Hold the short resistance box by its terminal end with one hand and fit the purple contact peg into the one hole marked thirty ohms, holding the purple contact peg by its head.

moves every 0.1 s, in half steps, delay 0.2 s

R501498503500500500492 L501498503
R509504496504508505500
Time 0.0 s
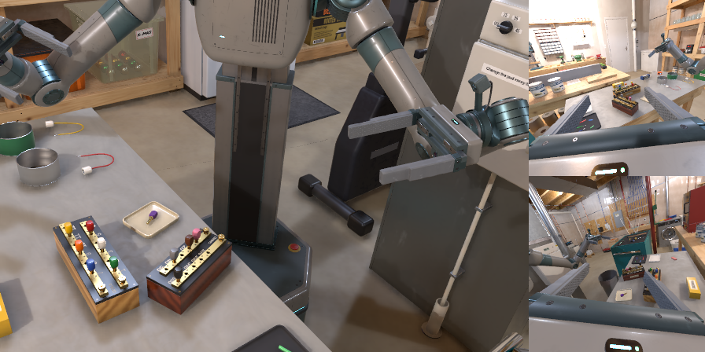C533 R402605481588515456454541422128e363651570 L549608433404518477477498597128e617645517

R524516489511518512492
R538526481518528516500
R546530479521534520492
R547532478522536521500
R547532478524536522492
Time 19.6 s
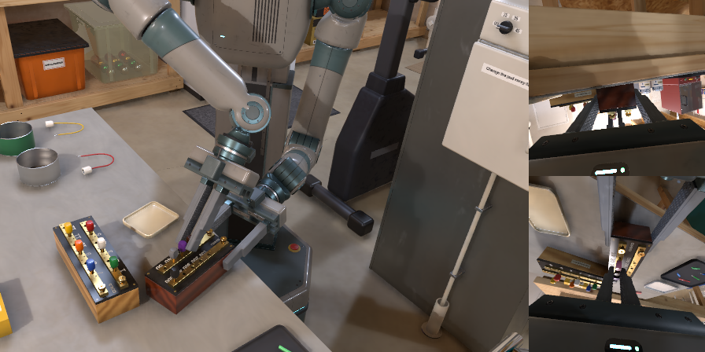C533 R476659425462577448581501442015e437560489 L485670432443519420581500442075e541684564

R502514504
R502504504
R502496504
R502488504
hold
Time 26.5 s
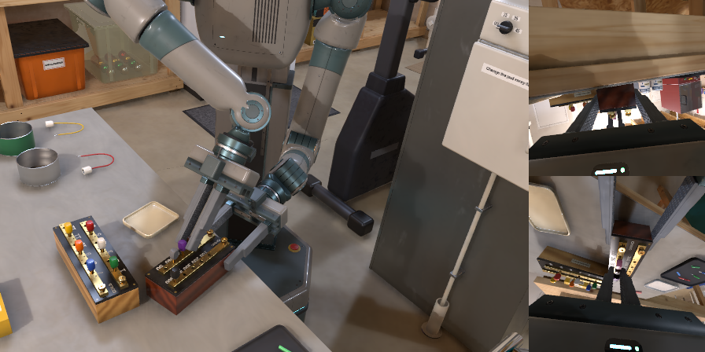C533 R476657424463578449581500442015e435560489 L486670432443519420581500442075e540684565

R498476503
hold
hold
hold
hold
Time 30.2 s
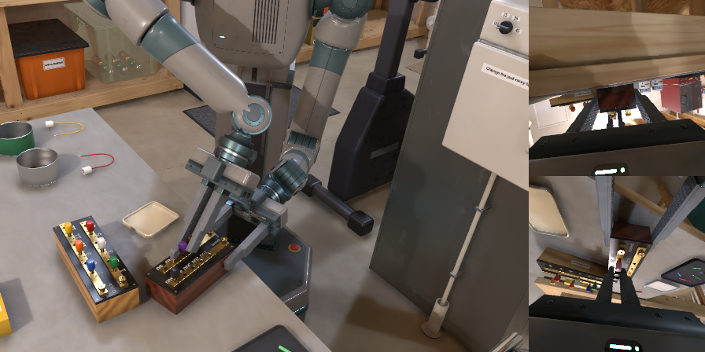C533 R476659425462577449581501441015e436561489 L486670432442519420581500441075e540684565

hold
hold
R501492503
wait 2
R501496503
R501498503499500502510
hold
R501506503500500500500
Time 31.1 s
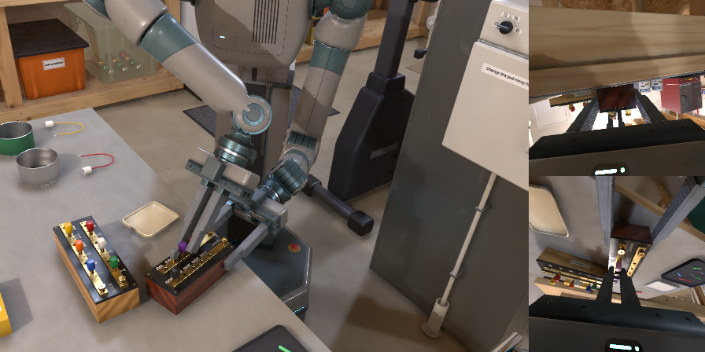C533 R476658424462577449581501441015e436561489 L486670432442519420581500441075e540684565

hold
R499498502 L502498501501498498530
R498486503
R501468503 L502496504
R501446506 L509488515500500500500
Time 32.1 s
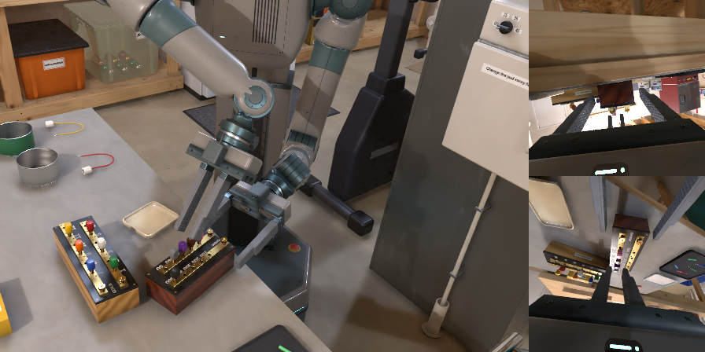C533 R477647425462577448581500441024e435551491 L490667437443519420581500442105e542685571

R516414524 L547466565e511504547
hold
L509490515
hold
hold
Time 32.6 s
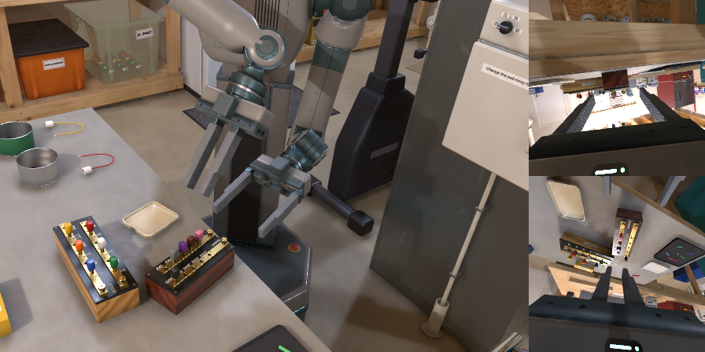C533 R480630430462577448581501441024e435541494 L499661450443519420581500442105e544686579

hold
hold
hold
R495516497 L486508484500500500497
R491532492 L471518463500500500495
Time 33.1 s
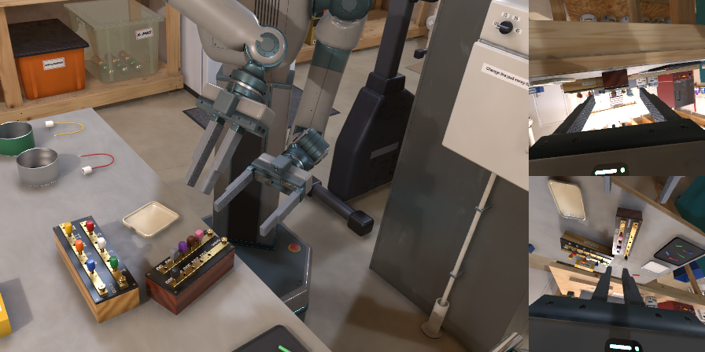C533 R480629430462577448581501441024e435540494 L499661450443519420581500442105e544686580

R487550487 L458528446
R485558483 L452534437e479494447
R485564483 L452532437e493494444
R485564483 L454530441e497494444
R488566485 L461526450
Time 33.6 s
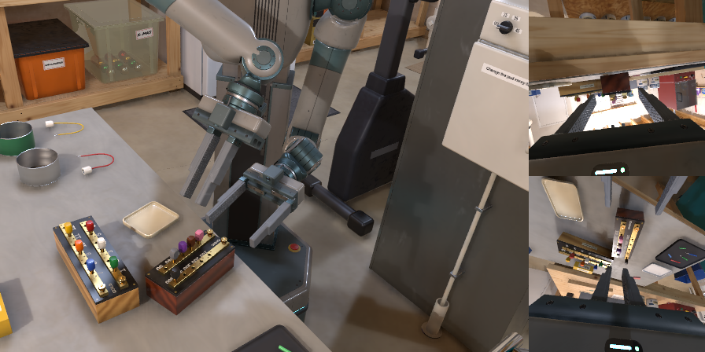C533 R478637427462577449581501441024e435547492 L493665441443519420581500442100e541685572

R490566489 L469520459500500500490
R493564496 L480512476
R497560498 L489504488500500500493
R499552502
R501544503 L499498502500500500477
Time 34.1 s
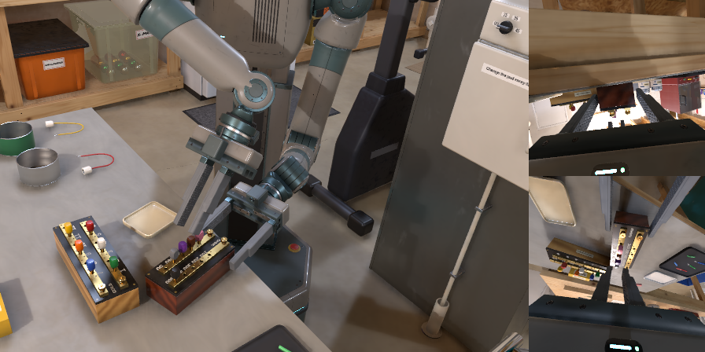C533 R476650424462577449581501441024e435556490 L486670432443519420581500442085e540684565

R499534502
R499526502
R499516502
R501508503
hold
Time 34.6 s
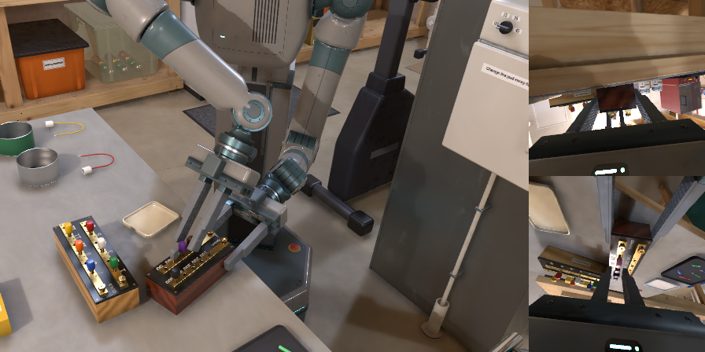C533 R476658424462577449581501441024e436561489 L486670432443519420581500442075e539684565

hold
hold
R499498502500500500476
hold
hold
hold
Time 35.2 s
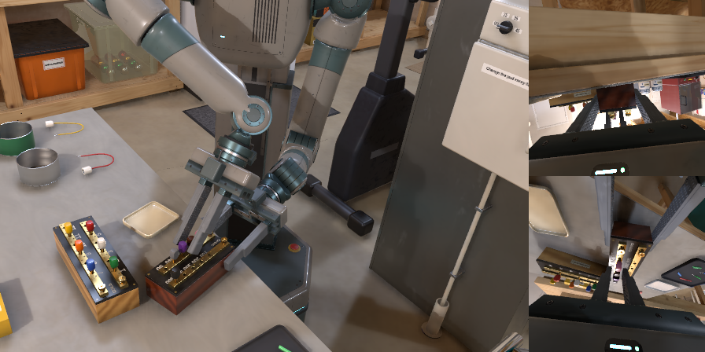C533 R476659424462577449581501441015e436561489 L486670432443519420581500442075e539684565

R499496502
R499492502
R500486500
R501480503
R501476503
R501472503
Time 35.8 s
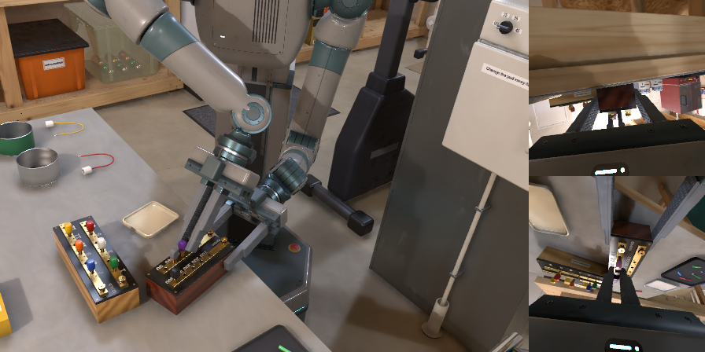C533 R476658424462577449581501441014e436560489 L486670432443519420581500442075e539684565

R501476503
R499482502
hold
hold
hold
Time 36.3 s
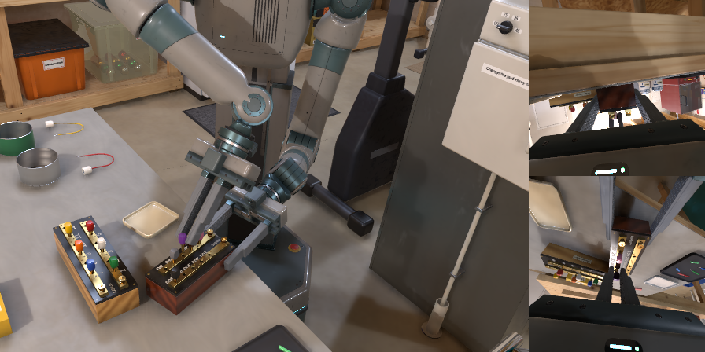C533 R476654424462577449581501441014e435558489 L486670432443519420581500442075e540684565

hold
R501506503
R501514503497498501500
R502516504
R501514503
R501510503
R501510503
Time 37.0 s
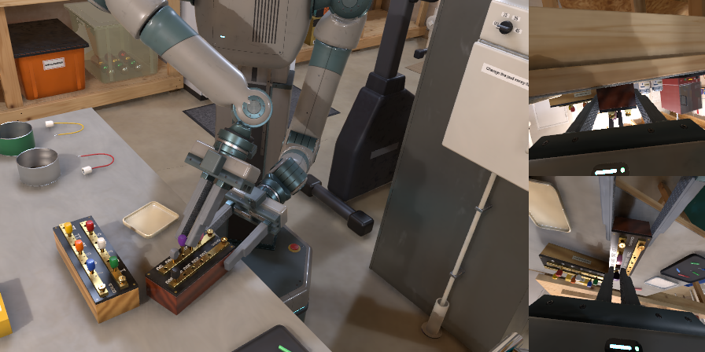C533 R476656424462576448581501442014e436559489 L486670432443519420581500442075e540684565

R501508503
hold
hold
hold
hold
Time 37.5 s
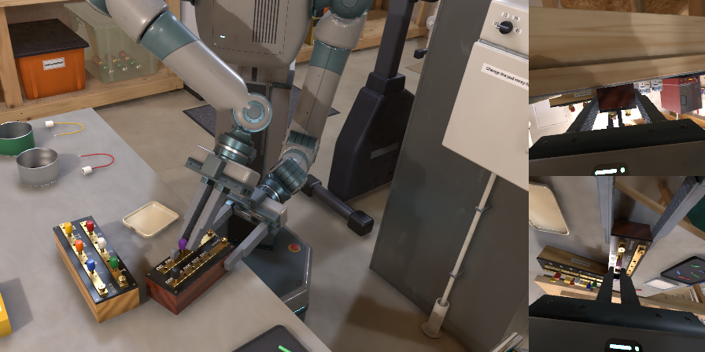C533 R476658424462576447581500442014e436560489 L486670432443519420581500442075e540684565

R501504503
R501510503
R499516502
R499518502
R501520503
R501526503
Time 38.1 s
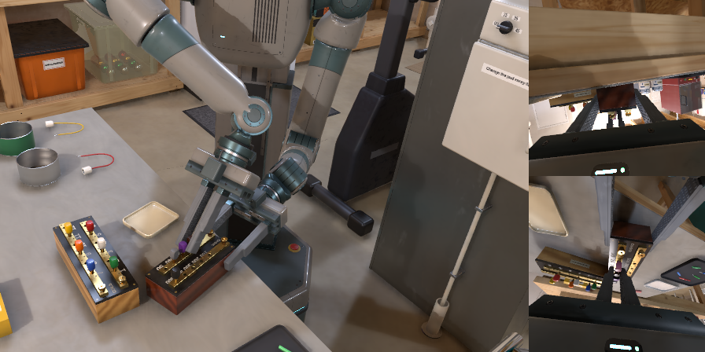C533 R476659424462576447581500442014e436561488 L486670432443519420581500442075e540684565

R501528503
R501526503504500498500
R501524503
R501522503
R501512503
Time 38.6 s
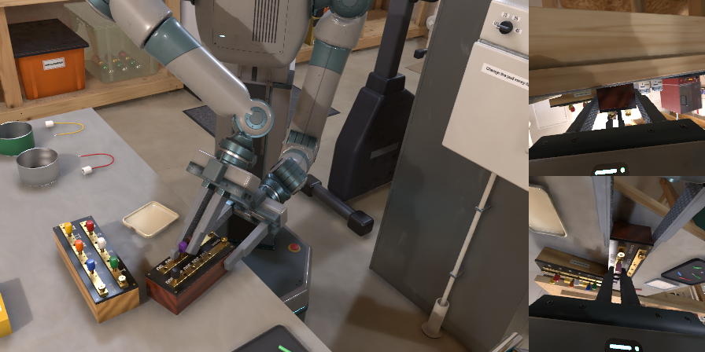C533 R476660424460574446581500441015e438563488 L486670432443519420581500442075e540684565

R501502503
hold
R501500503
hold
hold
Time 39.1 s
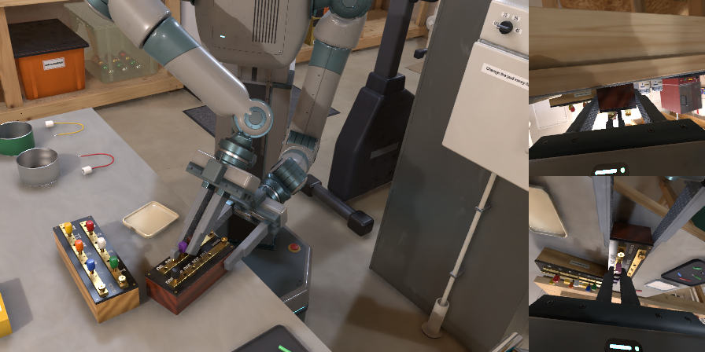C533 R476660424461575447581500441014e437562488 L486670432443519420581500442075e539684565

R501500503501500498510
hold
R499500502
hold
hold
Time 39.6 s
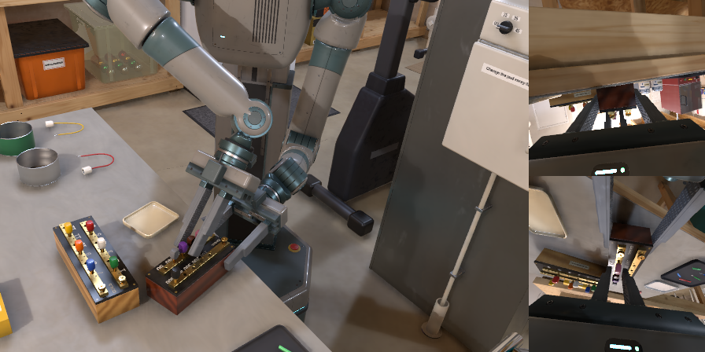C533 R476661424462576447581500442024e437562488 L486670432443519420581500442075e539684565

hold
R501484503 L500498500500500500530
R501466503 L502498504
R501440503 L509492515
R503420507 L522484533
R508400514e497432517 L537472554e519508538
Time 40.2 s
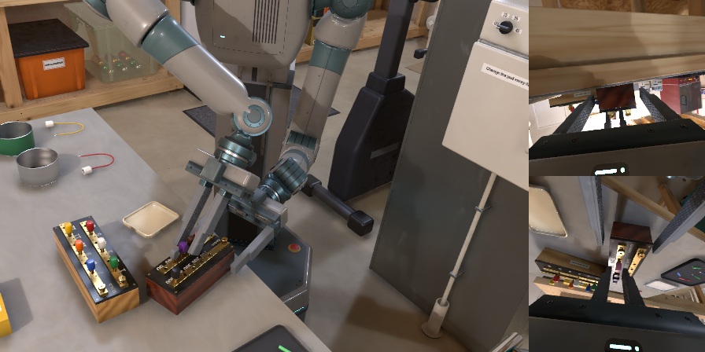C533 R476658424462576447581500441024e436560489 L486670432443519420581500442105e540684566

R514384523 L550462571e528510550
R520376529 L560454582e537510558
R520380532 L562454586e525506563
R516412524 L545466564
L525480539
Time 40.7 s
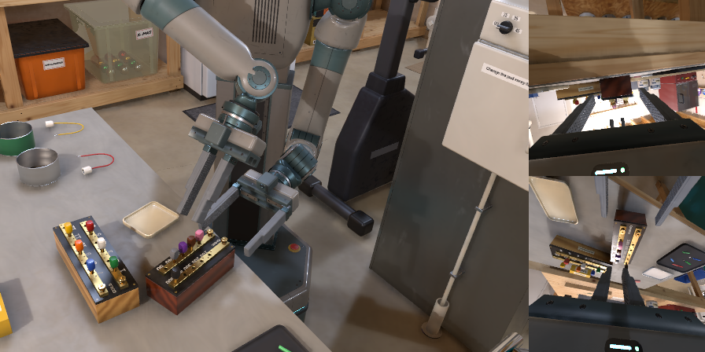C533 R478638427462576447581500442024e435544493 L494664444443519420581500442105e544686576

hold
hold
hold
hold
hold
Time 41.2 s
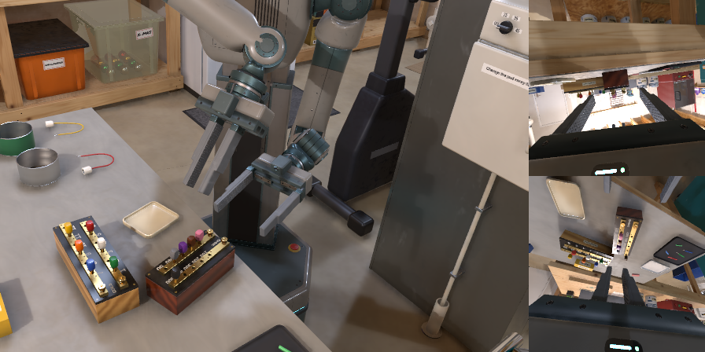C533 R480630429462576447581500442024e435540494 L499661450443519420581500442105e545686579

hold
hold
hold
hold
hold
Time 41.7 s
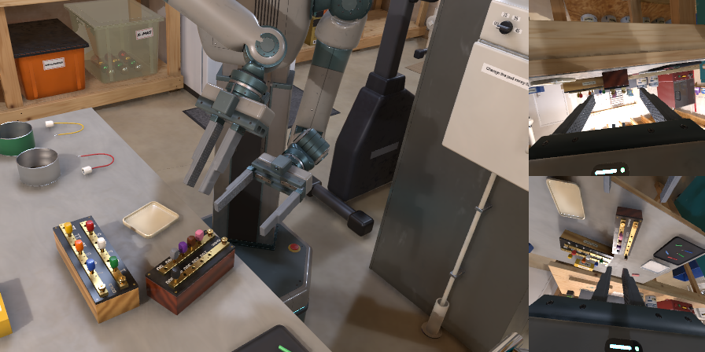C533 R480629429462576447581500442024e435540494 L499661450443519420581500442105e545686580

hold
hold
hold
hold
hold
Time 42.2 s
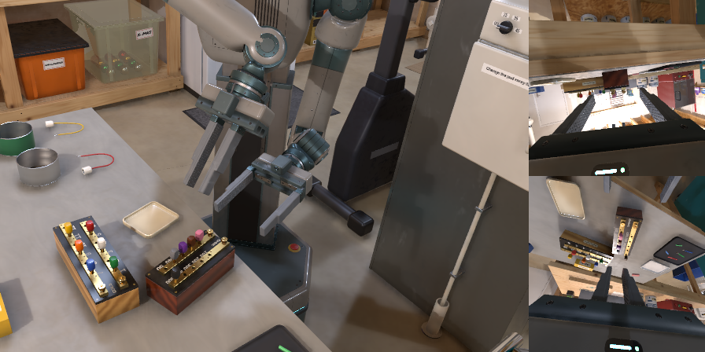C533 R480629429462576447581500442024e435540494 L499661450443519420581500442105e545686580

done
